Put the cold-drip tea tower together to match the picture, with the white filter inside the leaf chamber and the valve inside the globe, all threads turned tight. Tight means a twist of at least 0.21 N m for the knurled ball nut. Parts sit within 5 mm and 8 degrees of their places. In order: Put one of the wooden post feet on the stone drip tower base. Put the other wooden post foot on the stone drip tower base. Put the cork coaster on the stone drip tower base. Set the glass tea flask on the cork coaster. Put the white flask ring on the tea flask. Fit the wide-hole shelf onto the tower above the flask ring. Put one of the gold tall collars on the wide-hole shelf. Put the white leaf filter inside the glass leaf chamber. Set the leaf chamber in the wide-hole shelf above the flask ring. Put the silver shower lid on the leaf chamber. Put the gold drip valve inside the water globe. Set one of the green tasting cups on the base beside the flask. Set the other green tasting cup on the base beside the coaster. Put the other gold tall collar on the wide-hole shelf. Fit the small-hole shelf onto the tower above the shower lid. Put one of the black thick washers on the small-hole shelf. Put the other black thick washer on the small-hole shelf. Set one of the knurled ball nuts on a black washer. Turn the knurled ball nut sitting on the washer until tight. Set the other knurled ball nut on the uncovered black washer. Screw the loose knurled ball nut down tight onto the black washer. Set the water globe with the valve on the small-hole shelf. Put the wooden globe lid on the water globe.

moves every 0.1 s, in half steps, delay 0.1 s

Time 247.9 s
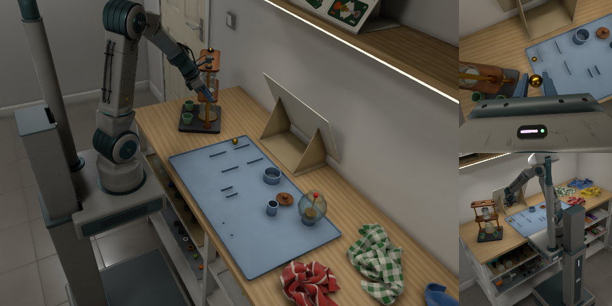C539 R492695576555583513523500403028e434596502

R467412588500480500500
R475420594500482500500
R482428589500484500500
R488446569500488500500
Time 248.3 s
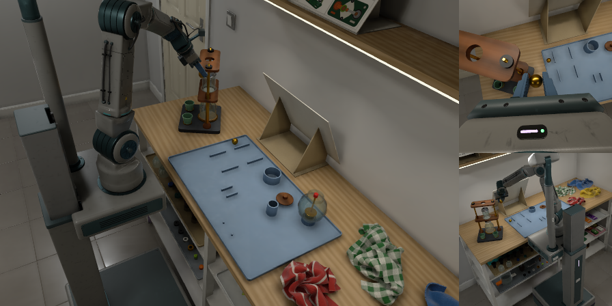C539 R485677594552583520536500407028e432596503

R492462547502492501500
R495476526502496501500
R498484516
R498492509501498498500
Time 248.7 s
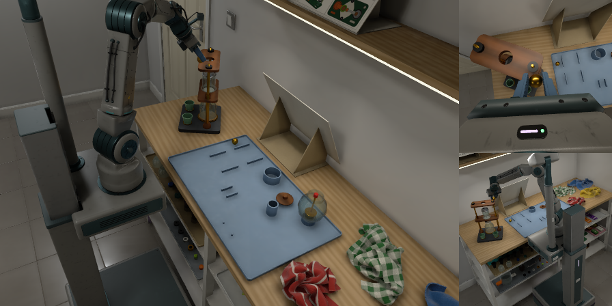C539 R483668605550583524542500409028e434597507

hold
hold
hold
hold
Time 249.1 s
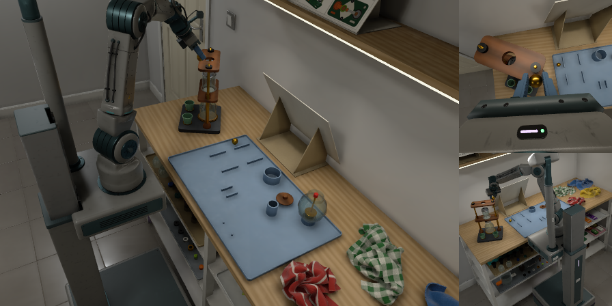C539 R482667606551583525543501410028e435597508

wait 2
R512504504
R523508510
R539514518
R545516520
R536520515
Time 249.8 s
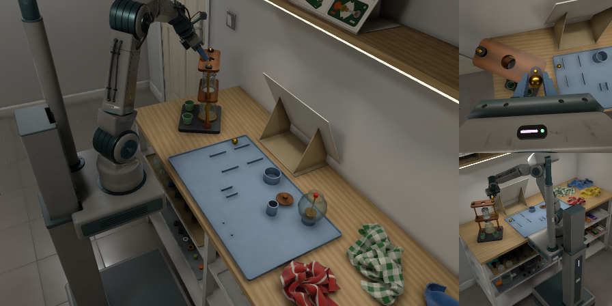C539 R487668608551583525543501410028e437598510

R518520509
R503518502
R500514500
R500508500
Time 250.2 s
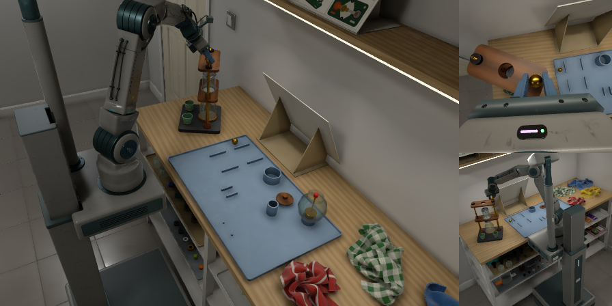C539 R492673610551583525543501410028e440600514

hold
hold
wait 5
R501504498499500502510
hold
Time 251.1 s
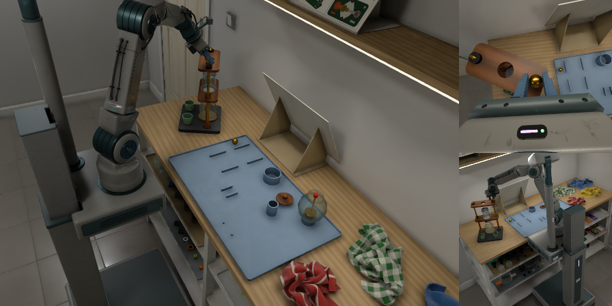C539 R491674610551583525543501410028e440600514

hold
hold
R499498502499496502500
R497500500494490511500
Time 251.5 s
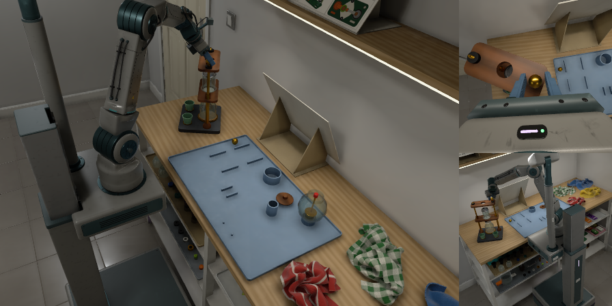C539 R492674610550583524543500410038e440600514

R496504499487478523500
R495506496476464537500
R494506498467454546500
R494506498462450546500
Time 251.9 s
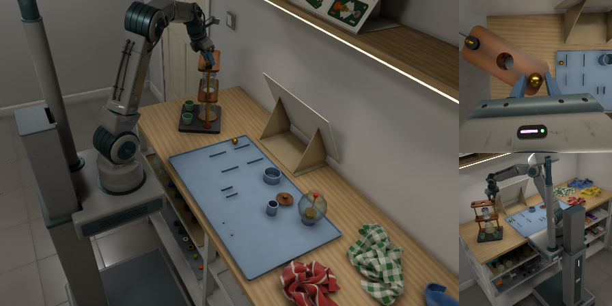C539 R490675610529593521559499420038e446602515

R494504498464454540500
R495502496472466529500
R495502496482480517500
hold
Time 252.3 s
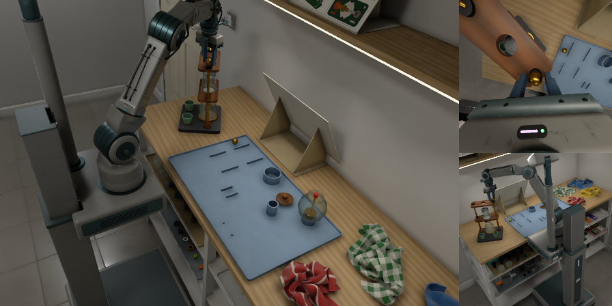C539 R490675609501600503580501440038e460611524

R498500499497498500500
hold
R501500498500500500500
hold
hold
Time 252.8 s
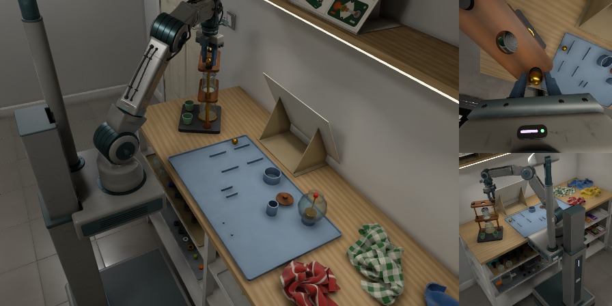C539 R489676609500600500581500442038e461613525

hold
R502500501
hold
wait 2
R500498500500514500485
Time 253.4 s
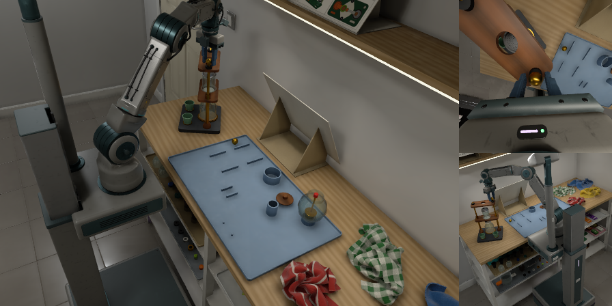C539 R489676609500600500581500441038e461613526

R500500500500534500500
R500500500500566500500
R500500500500592500500
R500500500500606500495
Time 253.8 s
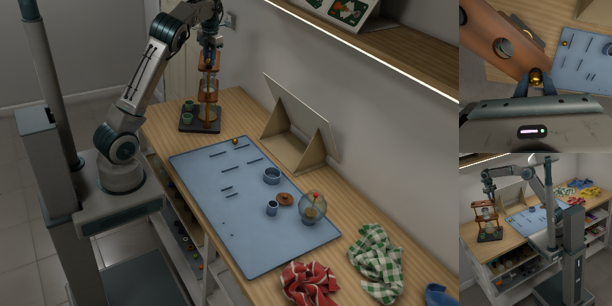C539 R489676609500600500565500424028e460613526

R500500500500610500500
R500500500500612500500
R500500500500612500500
R500500500498610499500
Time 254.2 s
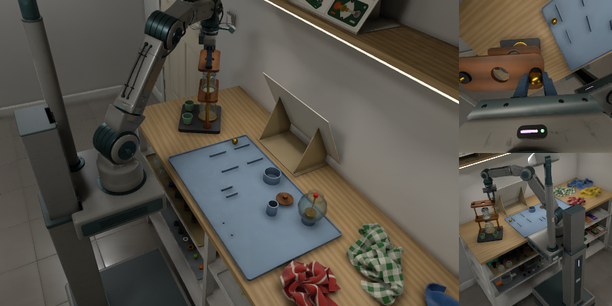C539 R490676609500600500493500400028e456612527

R502500501498610499500
R502500501500610500500
R502500501500610500500
R500500503500610500500
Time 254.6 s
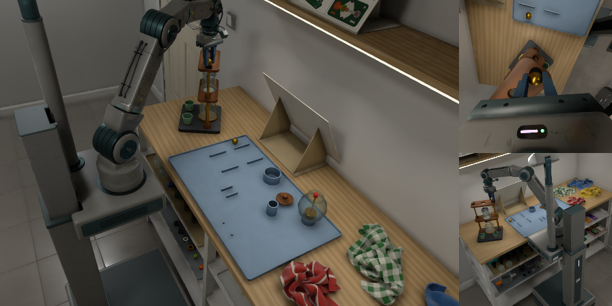C539 R490676609500600500424500435028e453611529

R500500503500610500500
R500500503500610500500
R502500501500610500500
R502500501500612500500
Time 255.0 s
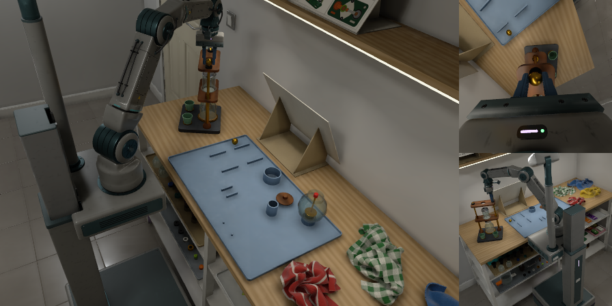C539 R489676609500600500400500507028e450611531

R502500501500612500500
R502500501498610499500
R502500501498610499500
R502500501500610500500
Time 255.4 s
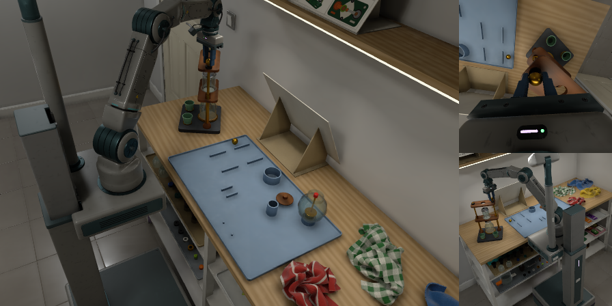C539 R489676609500600500435500576028e447611533

R502500501500610497500
R502500501498610499500
R502500501500612500500
R502500501500612500500
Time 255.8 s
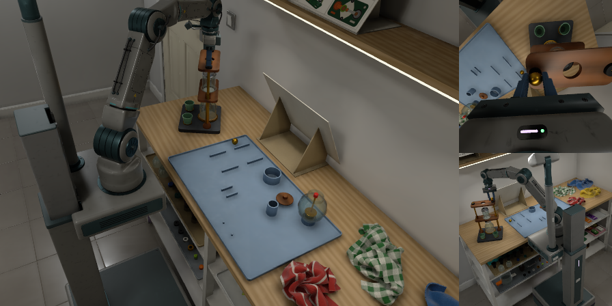C539 R489676609500600500508500600028e443611535

R502500501498610499500e478504516
R502500501498610499500
R502500501498610499500
R502500501500610500500
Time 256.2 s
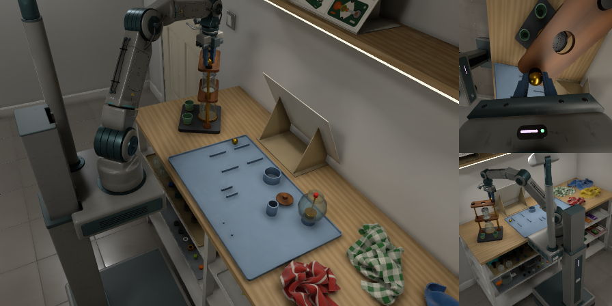C539 R489676609500600500576500564028e439612537

R502500501500610500500
R502500501500610500500
R500500500500604500500
R500498500500568500500
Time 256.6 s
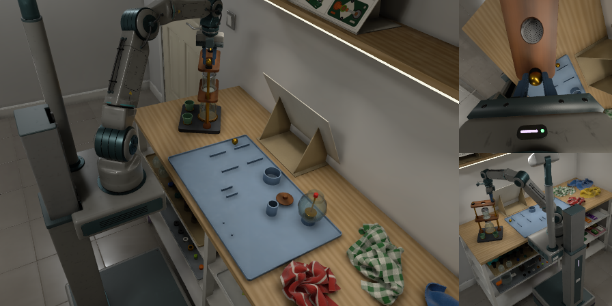C539 R489676609499600500600501491028e436613540

hold
hold
hold
hold
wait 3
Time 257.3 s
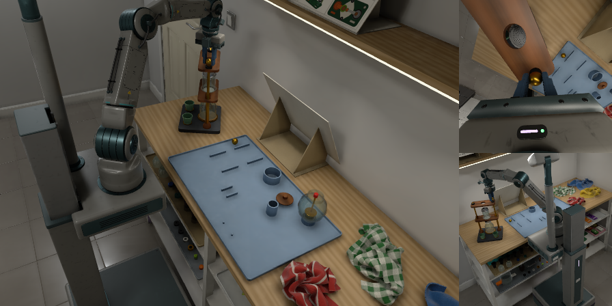C539 R490676609499600500593501462028e435613540

R500496500500486500510
R500496500500466500508
R500498500500434500500
R501500498500408500500
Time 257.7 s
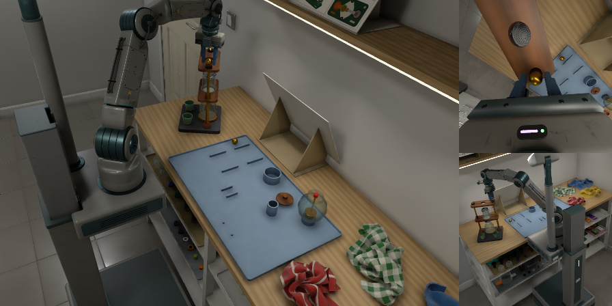C539 R489675609500600500598500478036e436613540

R501500498500394500500
R500500500500390500500
R500500500502390501500
R500500500502390501500
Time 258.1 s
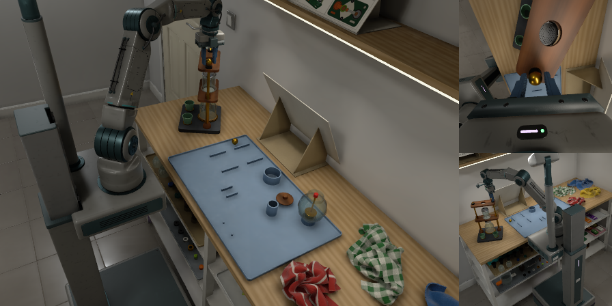C539 R489676609500600500586500551036e439612538

R501500498500390500500
R498500499500390500500
R500500500500390500500
R501498498500390500500
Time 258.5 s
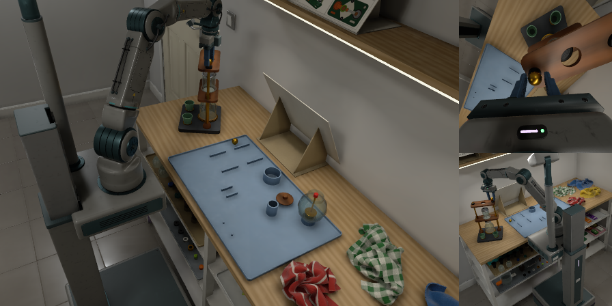C539 R489676609500600500525500597036e442611535

R501498498500390500500
R500500500500390500500
R500502500500390500500
R500500500499388502500e511502496
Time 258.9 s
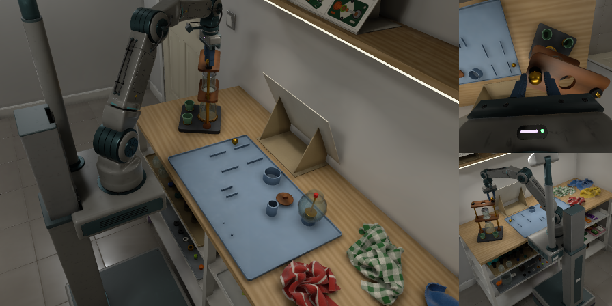C539 R489676609500600500449500586036e446611533

R500500500499388502500
R500500500500390500500
R501500498500390500500
R501498498500390500500
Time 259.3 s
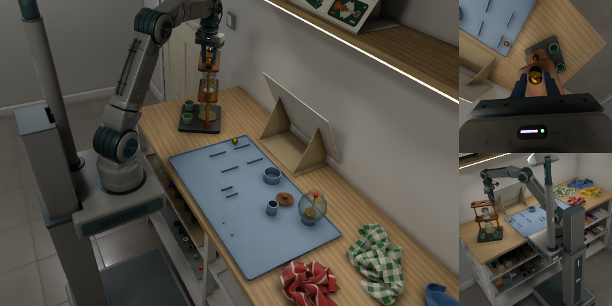C539 R490676609500600500403500524036e448611532

R500500500500390500500
R500500500500390500500
R500500500500390500500
R500500500500390500500
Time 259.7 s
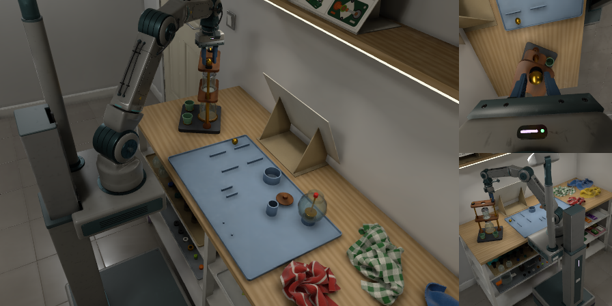C539 R490676609501600500414501448036e452611530

R500500500499390502500
R498500499499390502500
R501500498500390500500
R501500498502390501500
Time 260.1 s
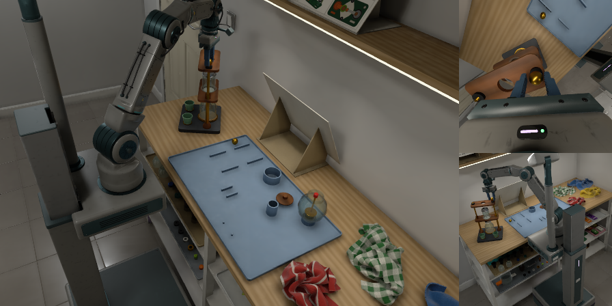C539 R489676609500600500476500403036e455612528

R500500500502390501500
R500500500500390500500
R500500500500390500500
R500500500500396500500
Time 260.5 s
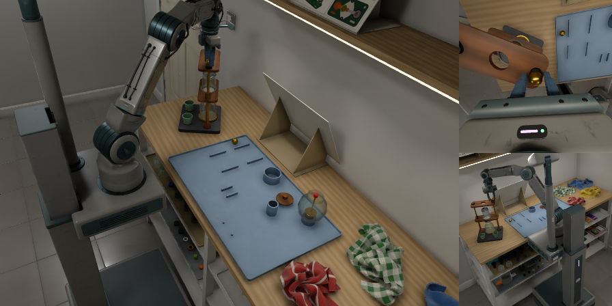C539 R490676609500600500552500415036e459612526

R500500500500432500500
hold
hold
hold
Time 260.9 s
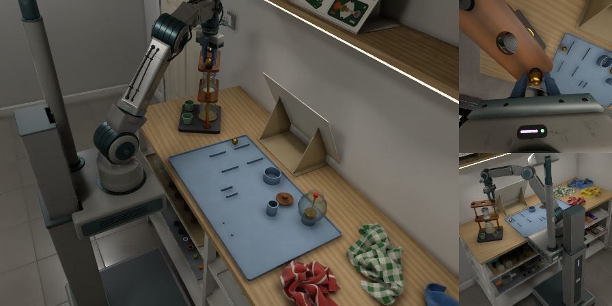C539 R489676609500600500581500442036e462613525

hold
hold
R501500498
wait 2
R500500500
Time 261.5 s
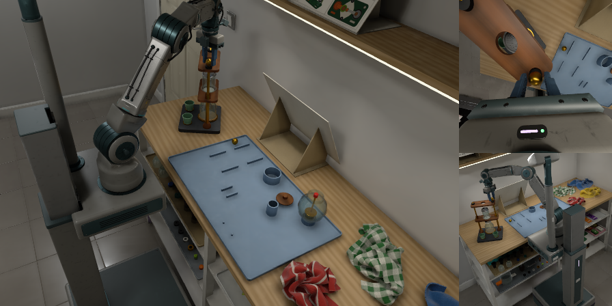C539 R490676609500600500581500441036e462613525

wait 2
R500500500500514500488
R500500500500534500500
R501500498500566500500
R500500500500592500500
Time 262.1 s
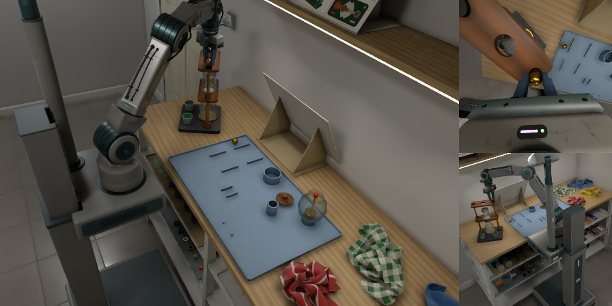C539 R490676609500600500574500433028e461613526

R500500500500606500494
R500500500500610500500
R500500500500610500500
R500500500500610500500
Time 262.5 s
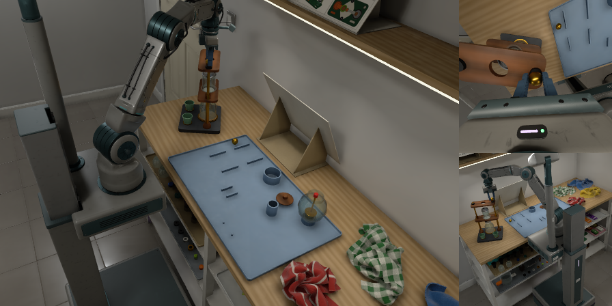C539 R490676609500600500513500401028e458612527

R500500500500610500500
R500500500498610499500
R502500501498610499500
R500500503500612500500
